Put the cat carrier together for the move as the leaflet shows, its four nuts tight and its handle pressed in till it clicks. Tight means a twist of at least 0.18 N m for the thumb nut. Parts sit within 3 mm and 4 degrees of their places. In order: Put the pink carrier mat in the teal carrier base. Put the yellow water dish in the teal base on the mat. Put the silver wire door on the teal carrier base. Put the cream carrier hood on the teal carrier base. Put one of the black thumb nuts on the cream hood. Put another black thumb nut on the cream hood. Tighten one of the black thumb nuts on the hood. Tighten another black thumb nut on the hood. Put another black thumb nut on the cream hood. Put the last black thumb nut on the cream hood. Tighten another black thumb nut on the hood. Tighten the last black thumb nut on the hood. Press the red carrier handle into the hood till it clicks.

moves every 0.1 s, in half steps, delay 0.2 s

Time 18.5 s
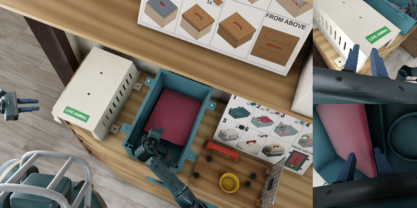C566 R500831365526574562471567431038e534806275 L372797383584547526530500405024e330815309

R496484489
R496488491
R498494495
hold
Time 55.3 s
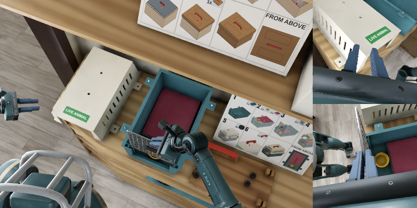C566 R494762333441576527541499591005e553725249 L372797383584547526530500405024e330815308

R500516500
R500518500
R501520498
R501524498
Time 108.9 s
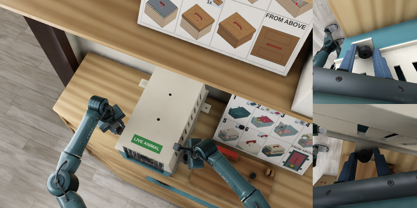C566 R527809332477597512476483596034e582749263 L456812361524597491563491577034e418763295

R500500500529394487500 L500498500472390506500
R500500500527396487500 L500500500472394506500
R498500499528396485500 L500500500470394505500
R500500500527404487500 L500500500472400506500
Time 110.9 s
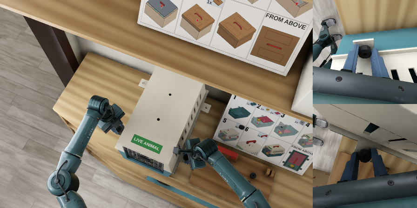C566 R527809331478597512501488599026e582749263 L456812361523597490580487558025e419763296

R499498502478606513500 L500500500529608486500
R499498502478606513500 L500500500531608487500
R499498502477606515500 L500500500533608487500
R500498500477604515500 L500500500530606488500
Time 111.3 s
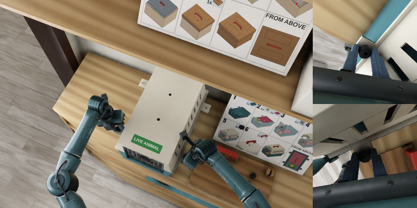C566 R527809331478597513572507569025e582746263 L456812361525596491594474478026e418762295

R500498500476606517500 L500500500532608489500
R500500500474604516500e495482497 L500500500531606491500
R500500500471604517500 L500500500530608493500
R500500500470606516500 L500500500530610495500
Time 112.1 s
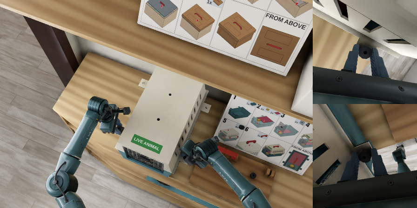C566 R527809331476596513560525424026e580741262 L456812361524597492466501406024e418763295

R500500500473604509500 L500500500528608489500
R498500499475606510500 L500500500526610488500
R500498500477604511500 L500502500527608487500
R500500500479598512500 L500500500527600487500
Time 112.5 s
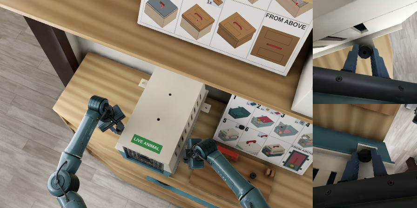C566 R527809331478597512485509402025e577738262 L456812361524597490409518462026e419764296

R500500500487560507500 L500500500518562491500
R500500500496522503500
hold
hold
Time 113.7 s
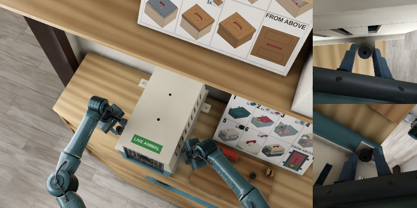C566 R527809331476596512548522415034e579742262 L456812361524597491452504412034e418763295

R498500499529394486500 L500500500472392506500
R498500499529394486500e507502499 L500500500470390505500
R502500501528396485500 L500500500470392507500
R502500501528396485500 L500500500469394509500
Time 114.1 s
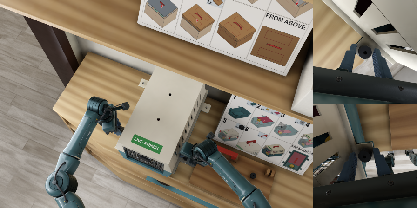C566 R527809331477596513595525481034e581743262 L456812361526596492532484407034e418763295

R500500500525396486500 L500500500469394509500
R500500500523396485500 L500500500470394512500
R500500500523394485500 L500500500470392512500
R498500499522394487500 L500500500470392512500
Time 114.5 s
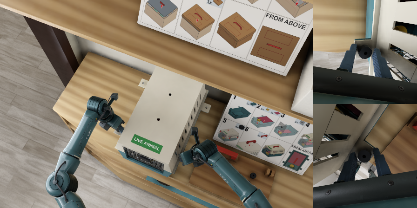C566 R527809331478597514581510558034e582746262 L456812361525596491589473464034e418763295

R500500500522394487500 L500500500470392512500
R499500502524394487500 L500500500471392513500
R499500502525394490500 L500500500472392511500
R500500500525396490500 L500500500475392510500
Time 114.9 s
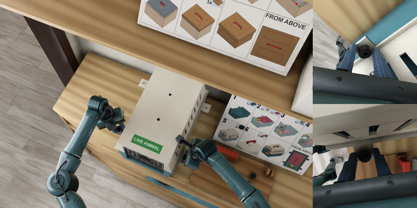C566 R527809331478597512514491599034e582749263 L456812361524597490587483546034e419762296

R500500500526394488500 L500500500473392509500
R498500499528394489500 L500500500473392509500
R500500500529394487500 L500500500471390508500
R500500500528396485500 L500500500472394506500
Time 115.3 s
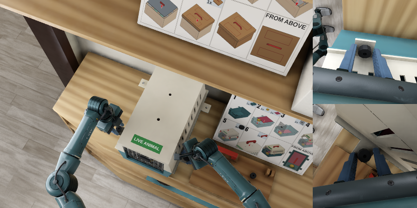C566 R527809331476596512439475575034e583751263 L456812361524597492526502597034e418762295

R500500500528398485500e503498499 L500500500472394506500e495490497
R500500500527404487500 L500500500472400506500
R502500501517440493500 L500498500482438505500
R500500500505478498500 L500500500493478501500
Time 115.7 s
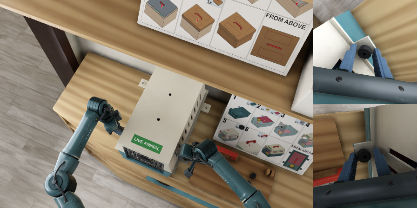C566 R527809331477596514403476506034e584752262 L456812361526596492449520584034e417761295

hold
hold
hold
hold
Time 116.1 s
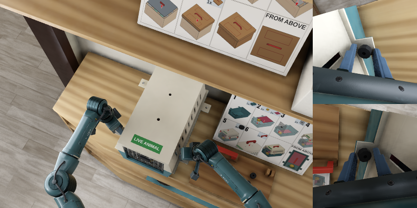C566 R527809331476596514403477496034e584752262 L456812361526596492441522578034e417761295

R500500500488544505486 L500500500513546497486
R500500500477588511500 L500500500525590495500
R500500500471602514500 L500500500530604495500
R498500499470604516500 L500500500530608493500
R498500499472606515500 L500500500529610492500
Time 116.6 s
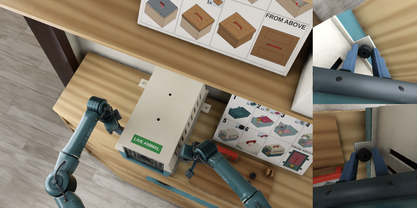C566 R527809331477596513412474539027e583751263 L456812361525596492480513597027e418761295

R498500499474606512500 L500502500526608493500
R497500501472606511500 L500502500526610493500
R497500501474604512500e490482502 L500500500528608489500
R497498501477604511504 L502500501527608487500
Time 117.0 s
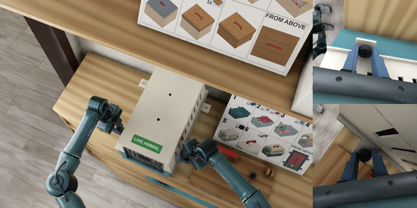C566 R527809331477597512470481594027e582750263 L456812361523597490558494581026e419762296

R497498501477606511500 L500500500528608485504
R499498502478608513500 L502500501529608486500
R499500502478608513504 L502500501531610487500
R502500501477608515500 L502500501531610487500
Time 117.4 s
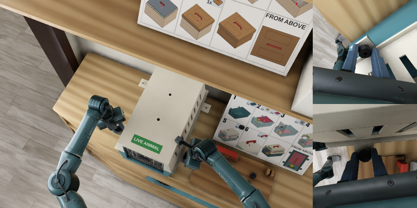C566 R527809331478597512547499588025e582746263 L456812361524597490597477511027e419763296

R502502501476604517500 L502500501531606487500
R501502498474604516500 L502500501532606489500
R501502498472606515500 L502500501531608491500
R501502498471606517500 L500500500530608493500
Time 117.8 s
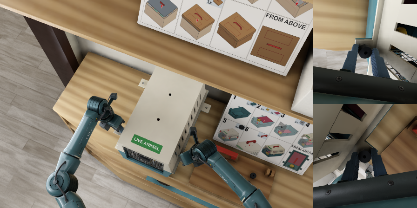C566 R527809332477596515595518527025e582744262 L456812361526596492570476433027e418763295

R501502498471604517500 L500500500530608493500
R500502500470606516500 L500500500529610492500e500494500
R500500500471606514500 L500500500526608493504
R500500500471606513500 L500500500526610493500
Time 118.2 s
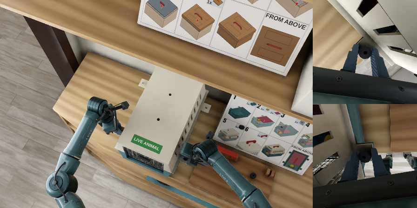C566 R527809332476596513581527448026e580743262 L456812361525597493497493400025e418763295

R500500500472604511500 L502500501527608491500
R500500500473606509500e483480498 L500498500526610488500
R500500500475606510500 L500500500527608487500
R500500500477606511500 L500500500529608486500
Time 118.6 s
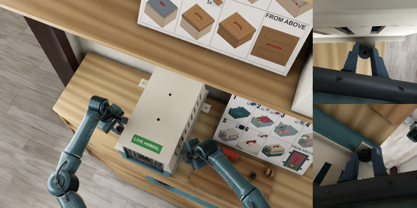C566 R527809331477597512516515402025e578740262 L456812361523597490425512435025e419763296

R500500500479600512500 L502500501529602487500
R499500502487564507500 L502500501518564491500
L502500501506524496500
hold
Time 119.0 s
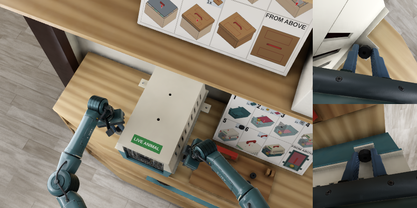C566 R527809331478597513445499417024e576736262 L456812361524597490403525507026e419764296

R499498502499500502500 L502500501501500498500
hold
R499498502500492500510 L500500500498492499510
R499498502509454496500 L500500500487454505508
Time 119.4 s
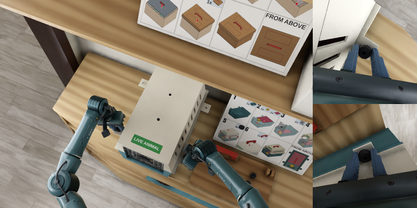C566 R527809331478597513441498419024e576736262 L456812361525596490404526512026e419764295

R500500500518414491500 L500502500478414509500
R502502501522396491500 L500502500474396512500
R500500500525394490500 L500500500472392511500
R500500500525396490500 L500500500472392511500
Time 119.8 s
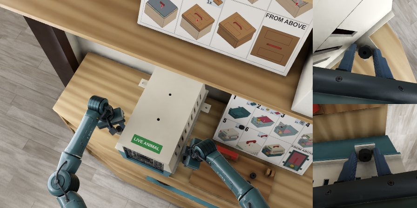C566 R527809332477597512491510401034e578739262 L456812361524597491411518458035e419764295

R500500500528396489500 L500500500473390509500
R500500500528396489500 L500500500474392507500
R498500499527394487500 L498500499474392507500
R500500500529394486500 L500500500471392508500
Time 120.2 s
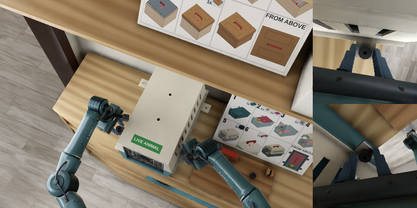C566 R527809331476596512564525428034e580742262 L456812361525597492471499404034e418764295

R500500500529396486500 L500500500472394506500e497494501
R500500500528398485500 L502500501470394507500
R500500500528396485500 L500500500470392507500
R500500500526394484500e502506501 L500500500469392509500
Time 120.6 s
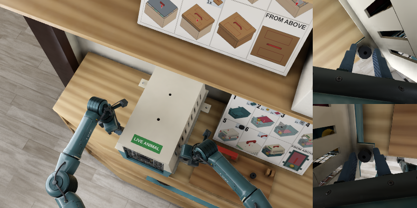C566 R527809331477596514597523501034e582745262 L456812361526596492549480415034e418763295

R500500500523394485500 L500500500468392511500
R497500501522394487500 L500500500468392511500
R500502500522394487500 L500500500470392512500
R500500500524394487500 L500500500470392512500
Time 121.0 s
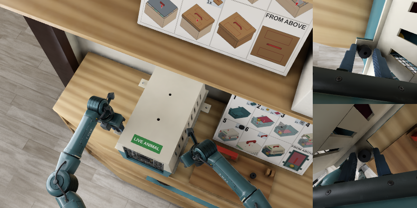C566 R527809331478597513568506573034e582747263 L456812361525596491595473484034e419763295

R500498500524394487500 L500500500471392513500
R500500500523394489500 L500500500473392513500
R499500502525394490500 L500500500474390512500
R500500500528394489500 L500500500473390509500
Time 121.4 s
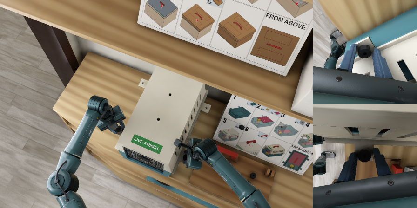C566 R527809331477597511494487599034e582750263 L456812361524597491577487563034e419762295

R500500500529394487500 L500500500474392507500
R500500500529396487500 L500500500474394507500e495494497
R500500500527396487500 L500500500472392506500
R500500500528396485500e504498497 L500500500470392505500
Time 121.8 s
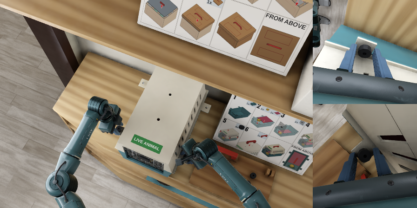C566 R527809331476596513425474560034e583752263 L456812361524597492505506600034e418762295

R500500500527402487500 L500500500470400505500
R500500500517440493500 L498500499482438505500
R500500500506478496500 L500500500495478502500
L500500500
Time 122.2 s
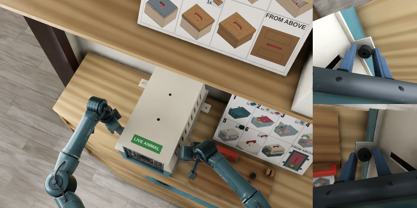C566 R527809331477596514403477497034e584752262 L456812361526596492442522579034e417761295

hold
R500500500497508501486 L500500500501508498486
R500500500487544507500 L500500500513546497500
R500500500477584511500 L500500500525586495500
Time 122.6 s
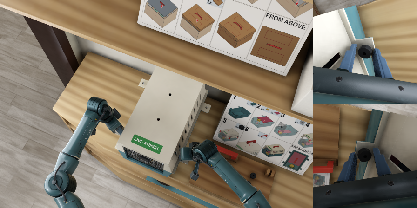C566 R527809331477596514403477498032e584752263 L456812361526596492443522579029e417762295

R500500500472602515500 L500500500530604495500
R500500500472606515500 L500498500528608494500
R500500500472606515500 L500500500528610494500
R497500501471606513500 L501500498527610491500
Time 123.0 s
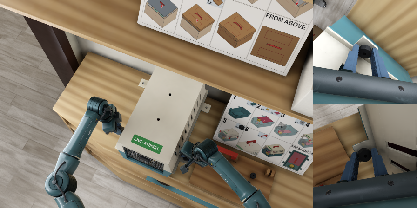C566 R527809331476596512428474564026e583751263 L456812361524597492510506599024e418762295

R499500502472606511500 L500502500527608491500
R497500501475606510500e494484499 L500500500528610489500
R497500501477608511500 L502500501527610487500e502498501
R499498502478606513500 L500500500527608487500
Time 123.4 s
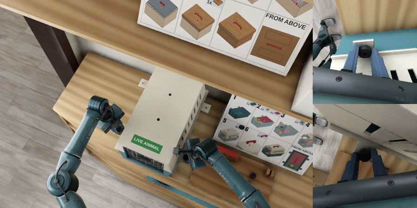C566 R527809331477597512499488599025e582749263 L456812361523597490580487559025e419763296

R499498502478604513500 L502500501529608486500
R499498502478604513500 L502500501531606487500
R499498502478606513500 L502500501533606487500
R499500502476606517500 L502500501533608487500
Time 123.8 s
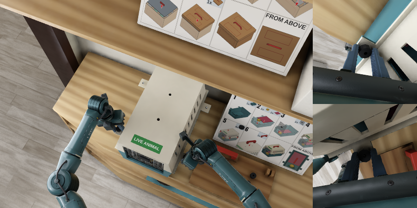C566 R527809331478597513571506570024e582747263 L456812361524597490594474479026e419763295

R500500500476606517500 L502500501530610488500
R500500500474606516500 L502500501529610490500
R500500500471606517500 L502500501531608491500
R500502500471606517500e491488500 L502500501530608493500
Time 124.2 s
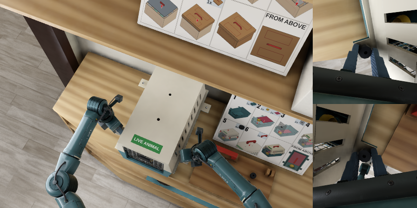C566 R527809331478596514597523497026e582744262 L456812361525596492545481413026e418763295

R500502500471606517500 L501500498529610492500
R500502500471606514500 L501500498526610493500
R500502500471604513500 L500500500526606493500
R500502500472604511500 L500500500525608490500
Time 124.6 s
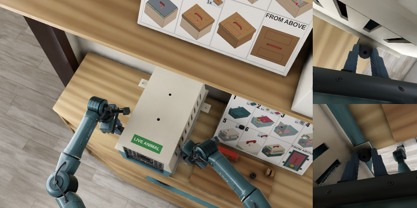C566 R527809331476596512560525424026e580742262 L456812361524597492465501406024e418764295

R500502500473604509500 L500500500526608488500
R500500500475606510500 L500500500529608487500e497492501
R500502500477606511500 L500500500529608486500
R500500500479598512500 L500500500529600487500
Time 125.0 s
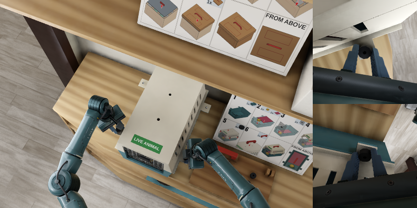C566 R527809331477597512485509401024e578739262 L456812361524597490409518462026e419763296

R500500500486562506500 L502500501518564491500
R500498500495522502500 L502500501506524496500
R500498500499504502500
hold
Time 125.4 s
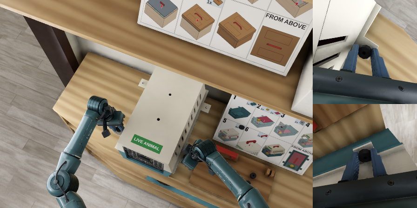C566 R527809331479597513442498419024e576737262 L456812361525596490404526511026e419763295

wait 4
R499496502
hold
hold
R500496500508460497510 L502502501489460504510
R500496500515422492500 L502502501478418509508
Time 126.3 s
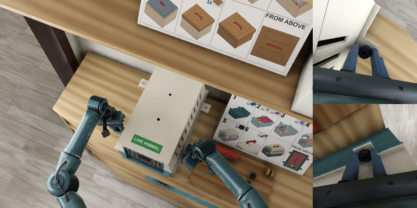C566 R527809331478597513442498419024e576737262 L456812361525596490404526512026e419763295

R502500501519408489500 L500502500474402512500
R500502500521408490500 L500500500477402511500
R498502499522408491500 L498500499477402511500
R498500499524406492500 L498500499476402508500
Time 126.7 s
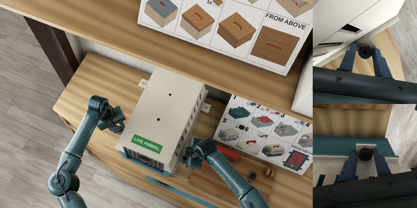C566 R527809332477597512501512401034e578740262 L456812361524597491417515446034e419763296

R500500500522408491500 L500500500477402506500
R502500501523408489500 L500500500477402506500
R500500500526408488500 L500500500476402508500
R498500499526410488500 L500500500475402505500
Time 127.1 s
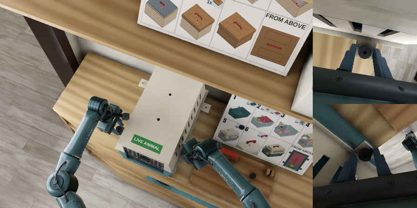C566 R527808332476596512566525429034e580743262 L456812361525597492477498403034e418763295

R500500500524410487500e505502498 L502500501473402505500
R500500500523414489500 L500500500475410505500
R500500500515446492500 L500500500483444503500
R500500500505482498500 L500500500495480502500
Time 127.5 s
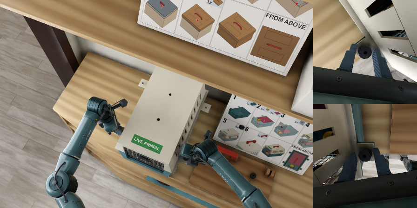C566 R527808331477596514596525491034e582744262 L456812361526596492547481414034e418763295

hold
hold
hold
hold
